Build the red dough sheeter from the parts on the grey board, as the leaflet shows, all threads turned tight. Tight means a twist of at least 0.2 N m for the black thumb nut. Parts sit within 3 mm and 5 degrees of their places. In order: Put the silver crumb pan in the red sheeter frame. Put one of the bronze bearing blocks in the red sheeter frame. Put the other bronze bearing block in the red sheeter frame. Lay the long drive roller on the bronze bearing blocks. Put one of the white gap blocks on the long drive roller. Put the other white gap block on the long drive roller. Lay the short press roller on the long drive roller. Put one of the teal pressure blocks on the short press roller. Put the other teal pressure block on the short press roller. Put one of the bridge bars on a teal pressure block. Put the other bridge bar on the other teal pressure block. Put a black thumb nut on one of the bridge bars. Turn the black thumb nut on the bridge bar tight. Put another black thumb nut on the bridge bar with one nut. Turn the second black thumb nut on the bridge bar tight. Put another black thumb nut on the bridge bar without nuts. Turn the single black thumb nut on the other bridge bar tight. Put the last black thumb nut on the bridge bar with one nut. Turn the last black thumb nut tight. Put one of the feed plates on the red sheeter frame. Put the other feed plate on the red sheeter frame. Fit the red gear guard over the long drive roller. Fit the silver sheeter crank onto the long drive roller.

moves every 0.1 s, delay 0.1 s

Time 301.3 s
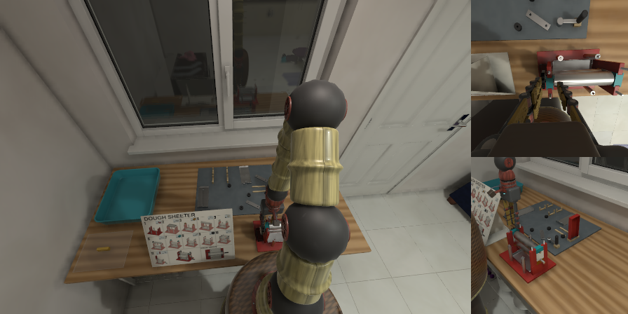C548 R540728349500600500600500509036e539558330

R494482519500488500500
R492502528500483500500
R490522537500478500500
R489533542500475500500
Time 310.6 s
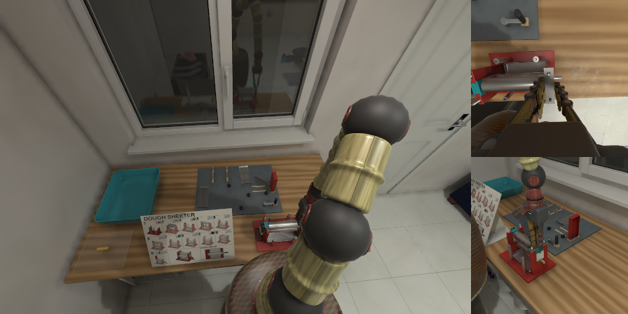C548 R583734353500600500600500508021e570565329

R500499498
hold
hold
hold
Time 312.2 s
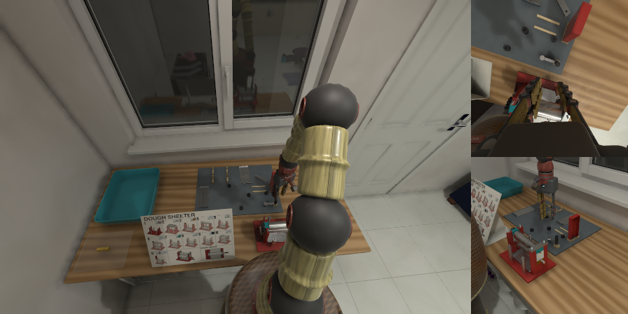C548 R555724389501600500588499547036e545565340

R481508560501484501500
R486509561501484501500
R491510561502484501500
R494512560502484500500
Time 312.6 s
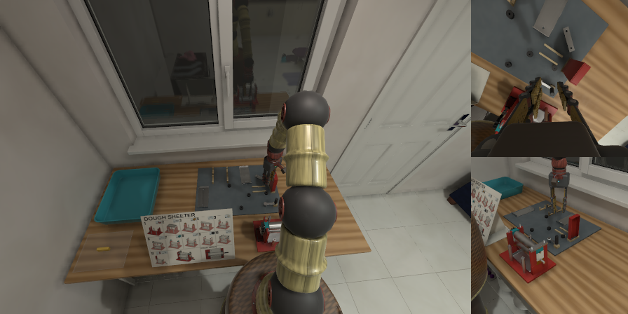C548 R548728412500600499576500565036e542574350

R496520557502485500500
R496531551501487500500
R498543539501490500500
R499552526502493500500
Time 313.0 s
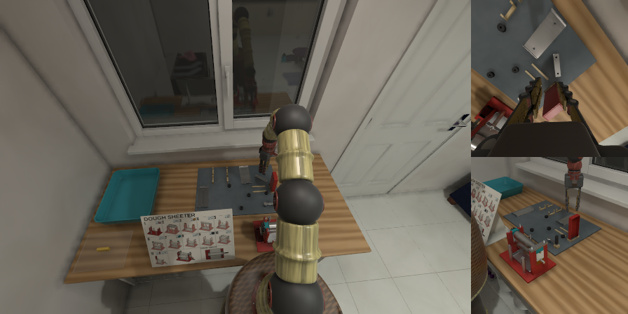C548 R546737437500600499560500580036e541593363

R500550513
R501539503
R501524499
R501513497
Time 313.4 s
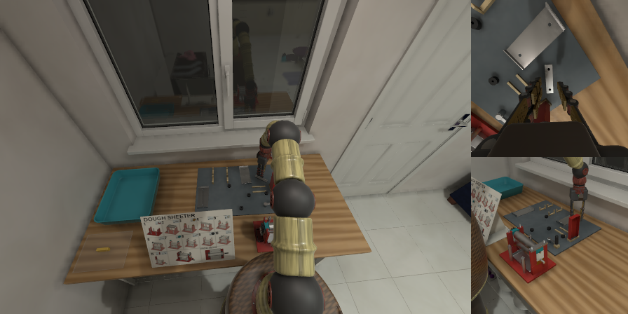C548 R545757444500600500554500584036e541612370

R501504499
hold
R500499499
hold
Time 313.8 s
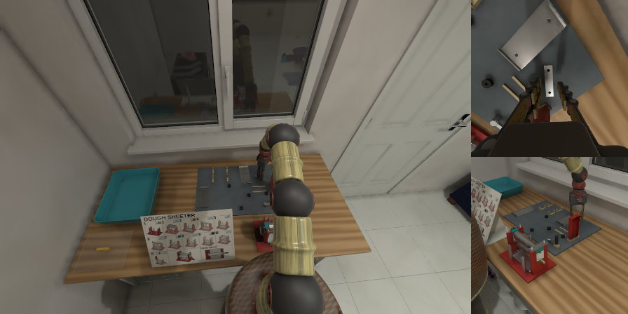C548 R546761444500600501555499584036e541615371

hold
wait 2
R499497498
hold
hold
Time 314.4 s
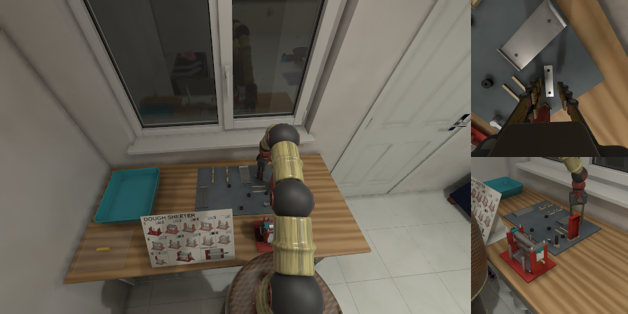C548 R546761444500600501555499584036e541615371

R500498498
hold
R500500498
R500508498
R500515498500500501500
R500516498
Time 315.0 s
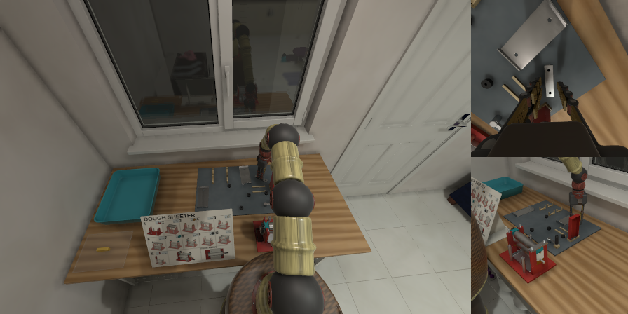C548 R546762444500600501555499584036e541616372

R500511499
R499506498
R499502498
hold
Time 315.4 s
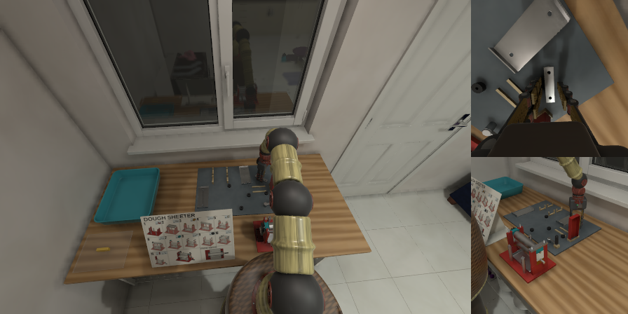C548 R546769444499600501555500584036e541621372

hold
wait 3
R500498499500500500464
hold
hold
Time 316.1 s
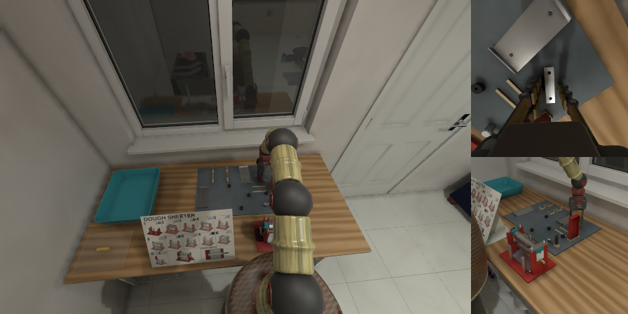C548 R546769444499600501555500584036e541622373

hold
hold
hold
hold
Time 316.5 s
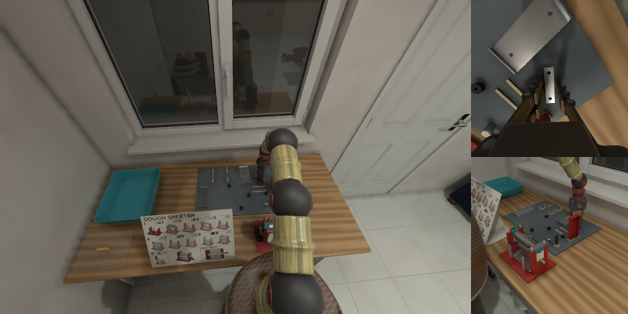C548 R546769444499600501555500584022e541622373

hold
hold
hold
R499494498
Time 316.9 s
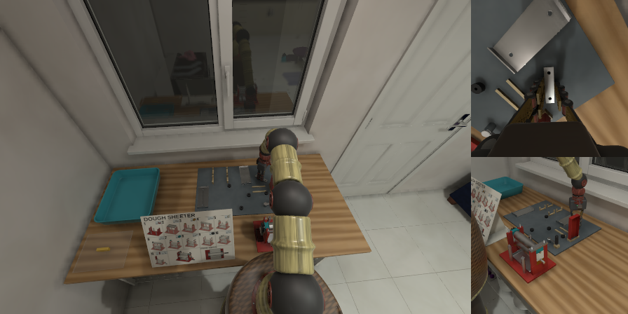C548 R546769444499600501555500584022e541622373

R499483498
R498469496
R495455488500503500500
R491450477499506500500
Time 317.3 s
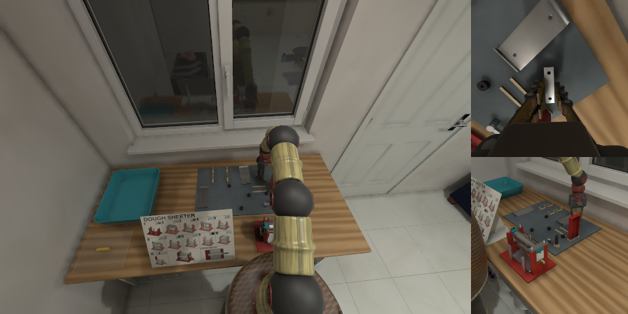C548 R545763443499600501555499584021e541616371

R485454465499510500500
R480464455499512500500
R478472449499514500500
R478474447499515500500
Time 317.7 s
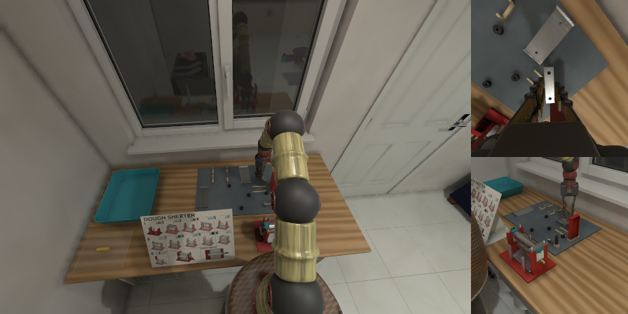C548 R538744427500600502567499574021e536589359

R480476446498515500500
R484477444498515500500
R489478443499515500500
R494479442499516500500
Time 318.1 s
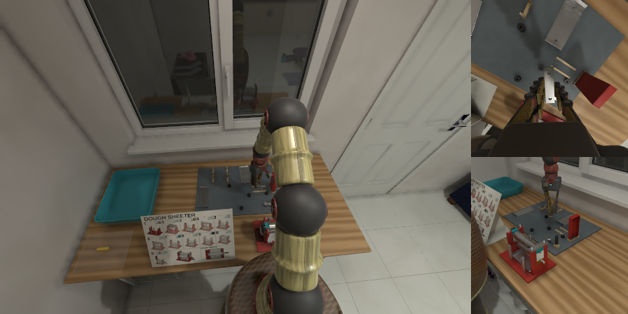C548 R531735407500600501580499560021e533577350

R500480440499516501500
R505482440499516501500
R510483441499516500500
R514485442498516500500
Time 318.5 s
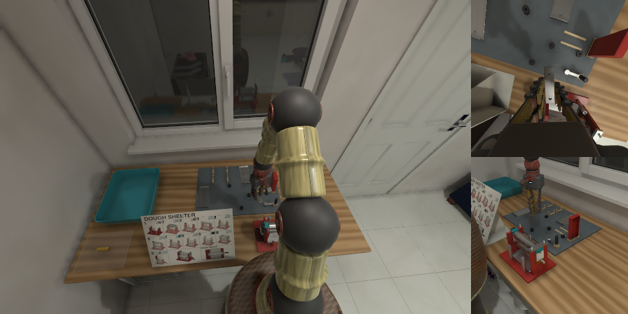C548 R531727383500600502592499539021e533564336

R516486443498515500500
R516488445499514500500
R514491454499512500500
R511498464499509500500
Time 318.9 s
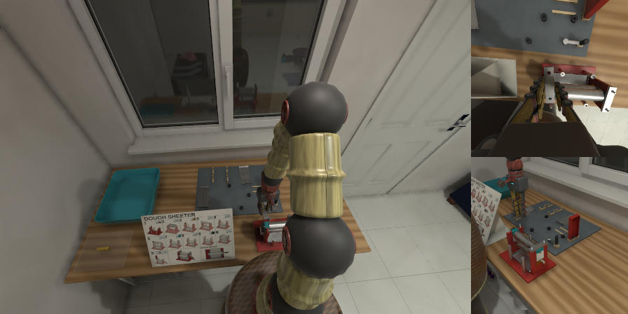C548 R537722359500600501598500518021e536555323

R506509480499506499500
R503515491
R501513497
R500506499
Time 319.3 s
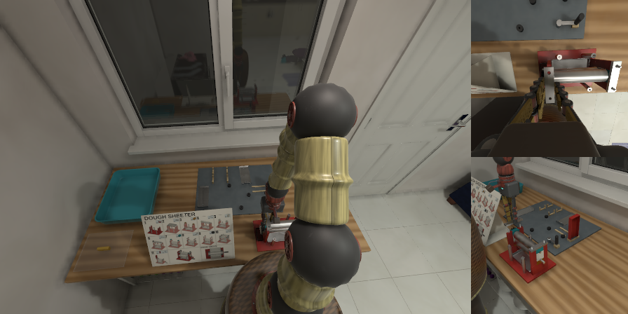C548 R539725349501600500600499508021e538555323

R500501498
hold
hold
hold
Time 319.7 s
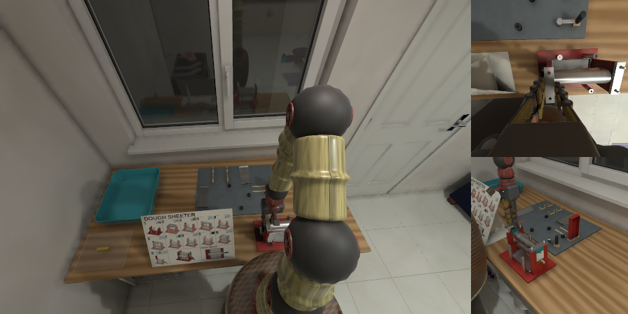C548 R540727349501600500600499509021e538557324

hold
hold
R500499500
hold
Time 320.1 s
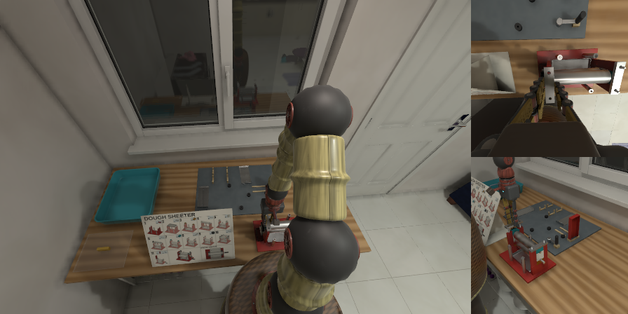C548 R540727349501600500600499509021e538557324

hold
hold
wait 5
R501500499
R501502499
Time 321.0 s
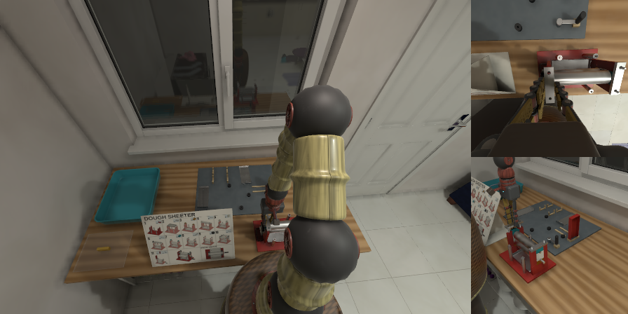C548 R540727349501600500600499509021e538557324

R500504498
R500504498
R500504499
R500504499
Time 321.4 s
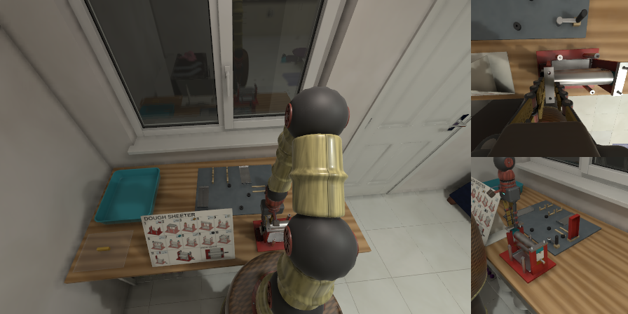C548 R540730349501600500600499508021e538559326

R500504499
R500504499
R500504499
R500504499
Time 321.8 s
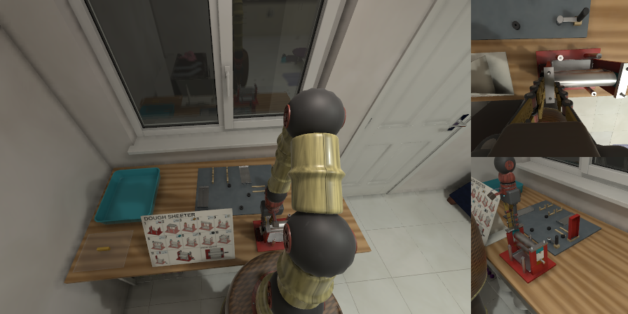C548 R540732349501600500600499509021e538561329

R500504499
R500503499
R500501499
Re501500514
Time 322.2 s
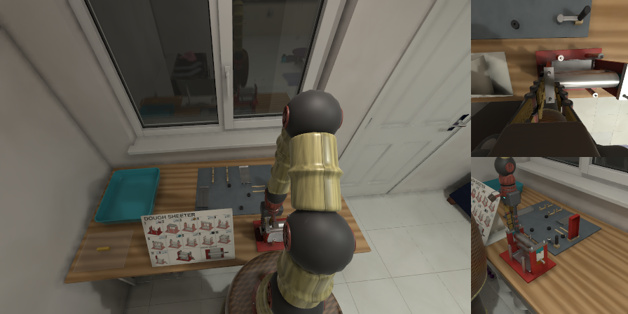C548 R540734349501600500600499509021e538562330

hold
hold
R500498499
hold
hold
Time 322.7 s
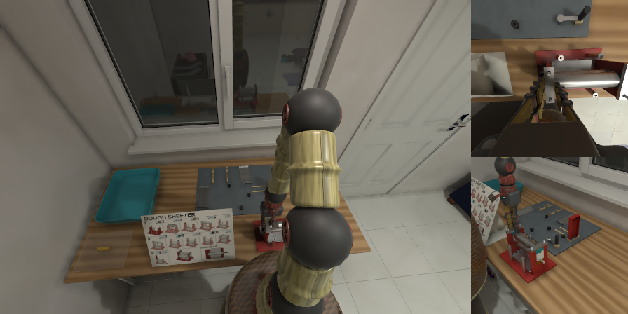C548 R540734349501600500600499508021e538562332

hold
hold
hold
R500499499500500500517
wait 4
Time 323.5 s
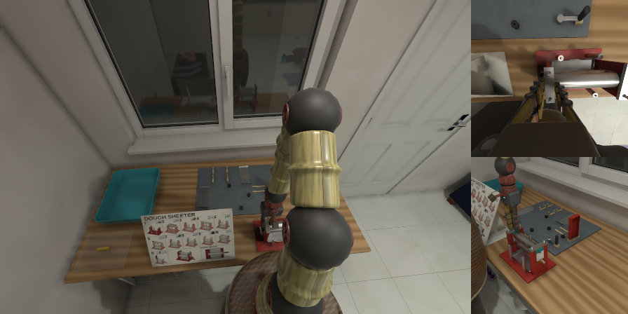C548 R540734349501600500600499508022e539562332

hold
hold
hold
R500494499
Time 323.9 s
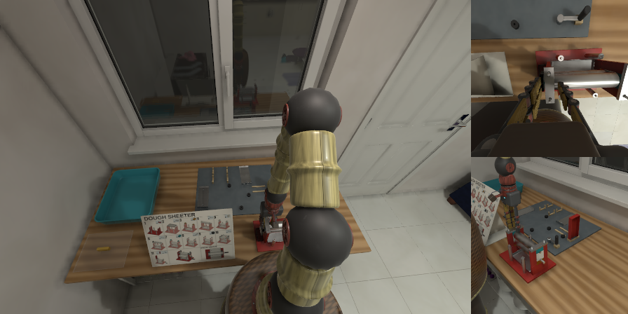C548 R540734349501600500600499508038e538562332

R499483499
R497474502501499501500
R490474511500498501500
R482481522500496500500
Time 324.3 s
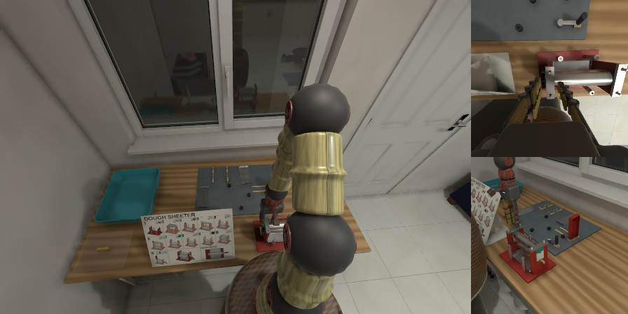C548 R539727350500600501600500509038e538557327

R472494535500494500500
R466507544500493500500
R465520545500493501500
R468529542500493501500
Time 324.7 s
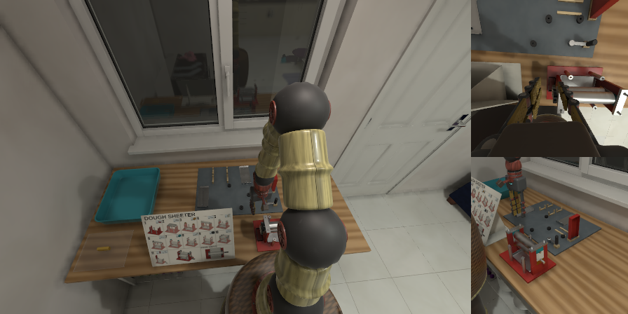C548 R527726367501600500598499518038e531558330

R472537537500493501500
R474542533501494501500
R475545530502495501500
R479542526502495501500
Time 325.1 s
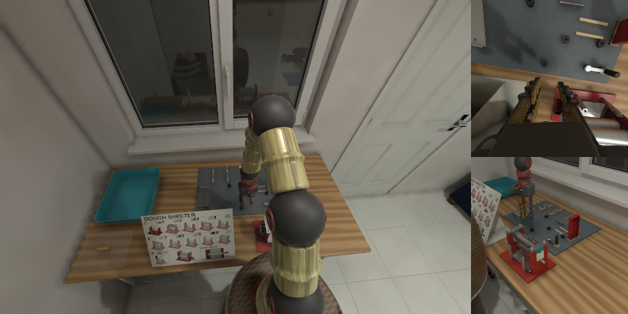C548 R515743382500600499596500527038e522574345

R487535516
R494527507501499501500
R499516501
R501507499
